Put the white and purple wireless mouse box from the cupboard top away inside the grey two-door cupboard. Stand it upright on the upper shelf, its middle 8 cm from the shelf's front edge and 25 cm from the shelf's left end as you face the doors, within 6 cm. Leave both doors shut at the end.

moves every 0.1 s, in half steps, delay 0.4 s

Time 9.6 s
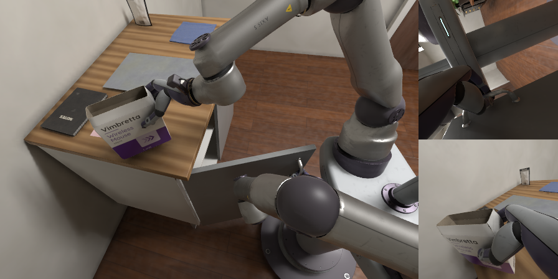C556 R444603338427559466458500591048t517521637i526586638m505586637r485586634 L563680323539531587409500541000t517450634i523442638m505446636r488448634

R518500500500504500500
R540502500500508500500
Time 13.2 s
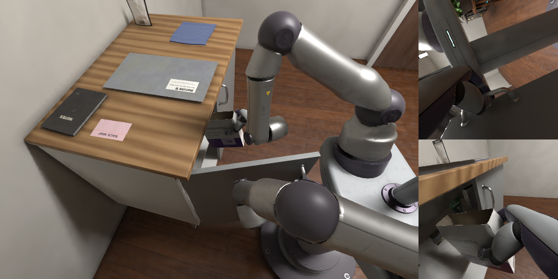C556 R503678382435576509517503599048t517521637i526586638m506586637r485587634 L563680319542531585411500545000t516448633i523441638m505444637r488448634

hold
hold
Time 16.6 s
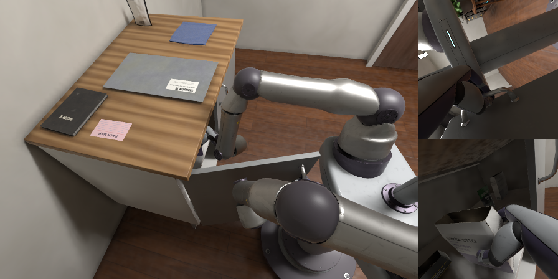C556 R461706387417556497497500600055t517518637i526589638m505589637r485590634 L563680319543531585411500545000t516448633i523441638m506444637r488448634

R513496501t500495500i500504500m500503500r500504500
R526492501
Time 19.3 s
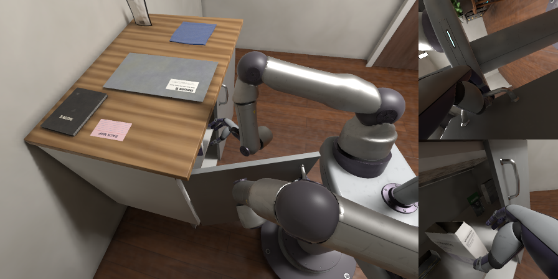C556 R487696387421561496497502600084t516502637i527602638m506601638r484602634 L563680319543531585411500545000t516448633i523441638m506444637r488448634

R539402516500504479500 L493500568500480500500
R535404520502504483500 L487500590500474500500
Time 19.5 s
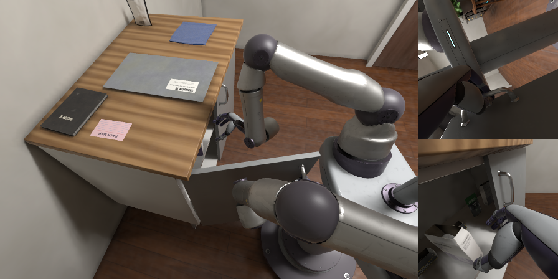C556 R493687388426567495496503600084t516502637i527602638m506602638r484602634 L563680319543531585411500545000t516448633i523441638m505444637r488448634

R532406528501504487500 L481500600500470500500
R528406535502504491500 L474498605500468500500
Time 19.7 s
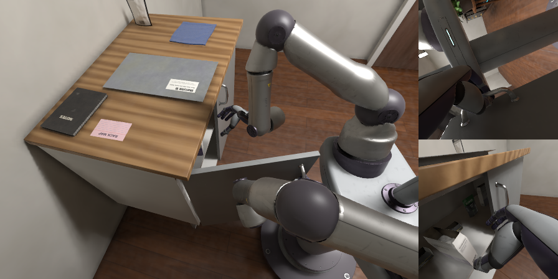C556 R499678388432573495498505600084t516502637i527602638m505602638r484602634 L563680320541531586410500543000t516448633i523441638m505444637r488448634

R525410541504502495500 L467498604502468501500
R524414545504500495500 L461498602502466501500
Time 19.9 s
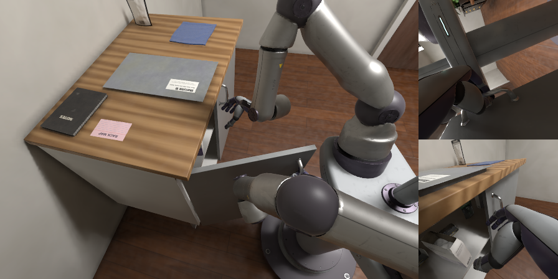C556 R504667390438578496500505600084t516501637i527602638m505602638r484602634 L563680327535531588407500537000t516447633i523441638m506444637r488448634

R523418550504500498500 L455498602502466501500
R518430546504500501500 L449498597501468498500
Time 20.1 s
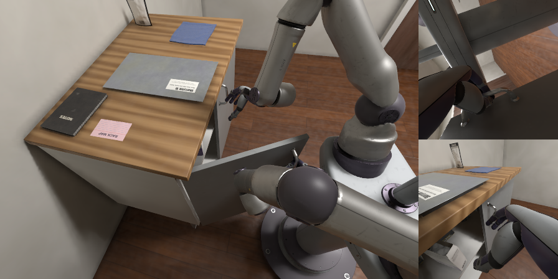C556 R508657393442581497501504600084t516501637i527602638m505602637r484602634 L560680338525532591404500526000t516447633i523441638m506444637r488448634

R515448537504498501500 L442498596501466498500
R509466526503498503500 L437498593502466501500
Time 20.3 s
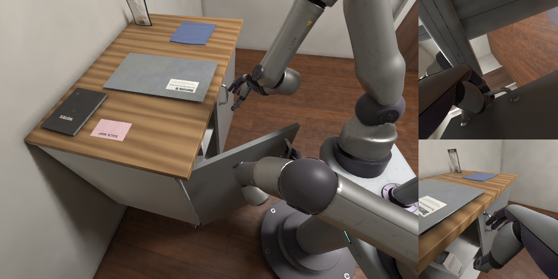C556 R510648397443582499503503600084t516501637i527602638m505602638r484602634 L557680350515532594401500515000t516447633i523441638m505444637r488448634

R505484512 L433498585502466501500
R502494504 L427496583500466500500
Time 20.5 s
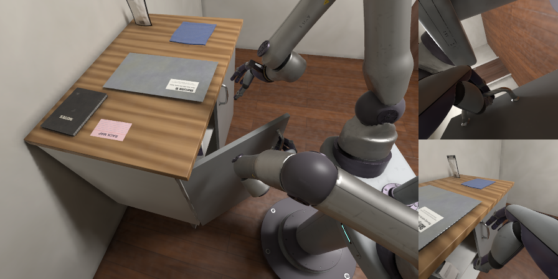C556 R513639402444583500503501600084t516501637i527602638m506602637r484602634 L552680361503532595400500503000t516447633i523441638m506444637r488448634

L423496576500468500500
L420496573502466501500
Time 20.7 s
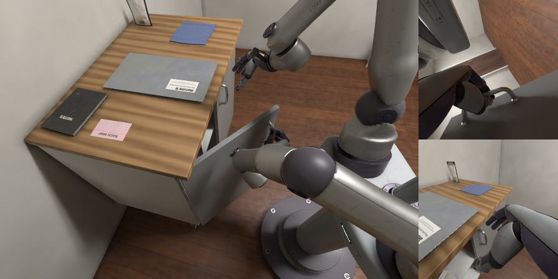C556 R515633406444583501502500600084t516501637i527602638m506602637r484602634 L545680372491532594400501490000t516447633i523441638m506444637r488448634

L412496569502466501500
L410496562501468498500
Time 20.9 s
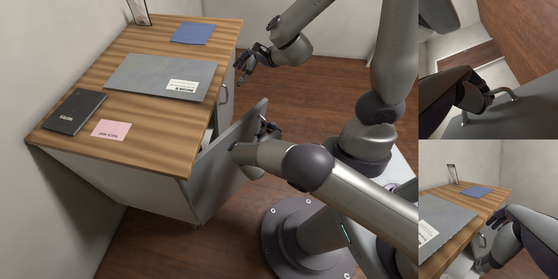C556 R515631408443582501502499600084t516501637i527602638m505602637r484602634 L538681381479532593402500478000t516447633i523441638m505444637r488448634

L418496551501470498500
L430496537502474501500
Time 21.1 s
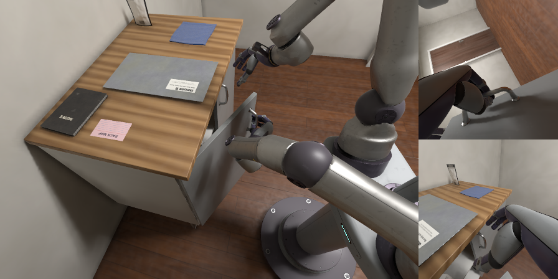C556 R515631408443582501502499600084t516501637i527602638m505602637r484602634 L529681389469532590405500467000t516447633i523441638m506444637r488448634

L444498528502480501500
L456498520500486500500
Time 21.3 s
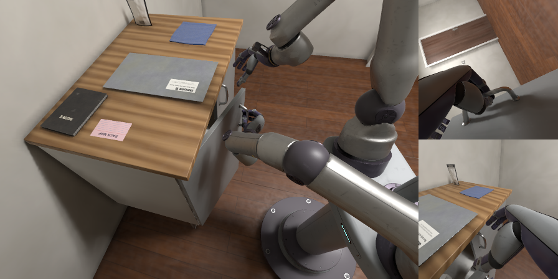C556 R515631408443582502502499600084t516501637i527602638m506602637r484602634 L520680397458532585410500456000t516447633i523441638m506444637r488448634

L468498512500490500500
L478498507500492500500t503483492i499516493m500507496
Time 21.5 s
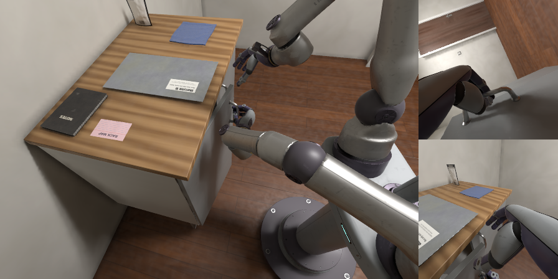C556 R515631408443582502502499600084t516501637i527602638m506602637r484602634 L512680402451532581414500448000t516447633i523441638m506444637r488448634

L489498504t501494498i500506498m500502499
Lt500501500i500499500m500499500r500499500
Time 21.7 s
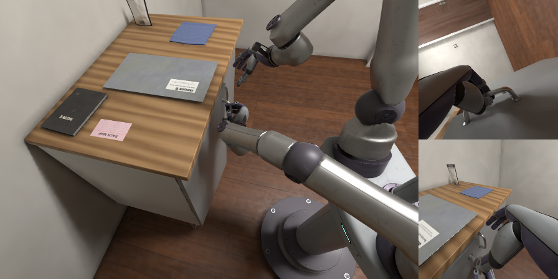C556 R515631408443582501502499600084t516501637i527602638m506602637r484602634 L503680406443531576420500440000t516447633i523441638m505444637r488448634

Li500499500m500499500r500498500
Lt500500499i500499499m500498499r500498500
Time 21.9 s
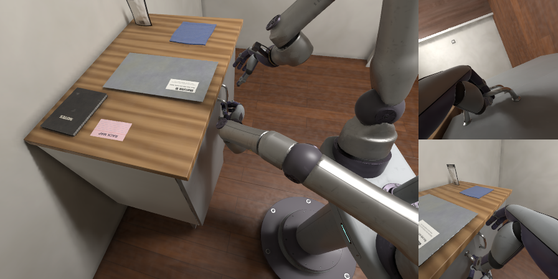C556 R515631408443582501502499600084t516501637i527602638m506602637r484602634 L500680407441532574422500437000t516448633i523441638m506444637r488448634

L504500498t500500499i500498500m500497500r500497500
Lt500504500i501494500m500493500r499493500
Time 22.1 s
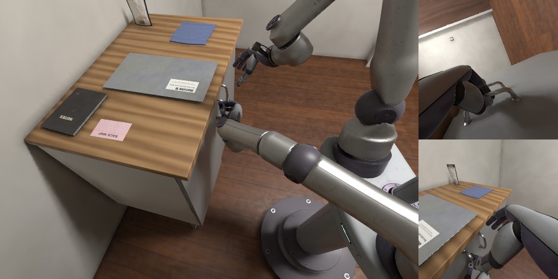C556 R515631408443582501502499600084t516501637i527602638m505602637r484602634 L497680408438532572424500435000t516449634i523440639m505444637r488448634

Lt500515501i501490499m500488500r499487500
Lt501523501i501487499m500487500r499484500
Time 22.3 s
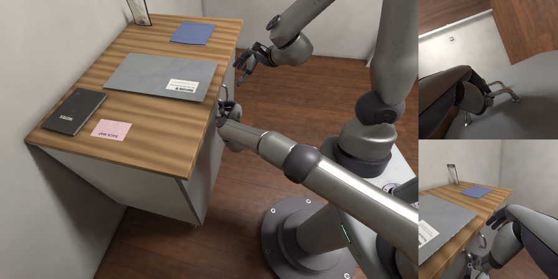C556 R515631408443582501502499600084t516501637i527602638m506602637r484602634 L497680408438532572424500435000t516451634i523438639m506442637r488446634

Lt501520502m500489501r499489499
R500500500 Lt500508501r499491500
